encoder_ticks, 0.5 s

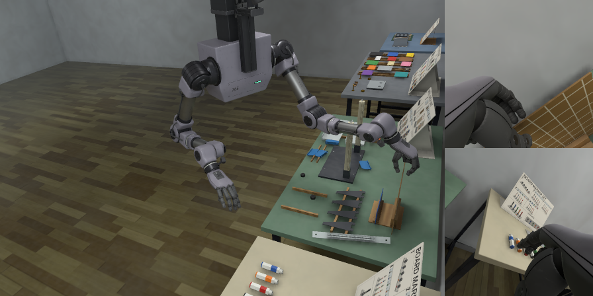R joints -32 9 132 0 -48 0, 351 -305 225, 26 -11 -96, 96 12 25, 96, tips 15 -12 123, 26 105 124, 5 106 125, -16 106 122, -40 102 103. L joints 31 6 70 -12 -68 29, 641 375 237, 0 0 -100, -87 -50 0, 24, tips 15 -27 124, 22 -66 125, 5 -67 125, -11 -40 66, -27 -38 59. Torso joints 572. Base. Camera 1336 -808 1095, -78 40 -49, 51 86 -10
1688,2154,3546,2050,1499,2049,96,15,-12,123,26,105,124,5,106,125,-16,106,122,-40,102,103,2398,2121,2846,1913,1270,2382,24,15,-27,124,22,-66,125,5,-67,125,-11,-40,66,-27,-38,59,572,0,0,2048

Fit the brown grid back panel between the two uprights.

1688,2154,3546,2050,1499,2049,96,15,-12,123,26,105,124,5,106,125,-16,106,122,-40,102,103,2396,2121,2840,1912,1278,2384,19,15,-31,124,22,-63,125,5,-63,125,-11,-40,66,-27,-38,59,572,0,0,2048
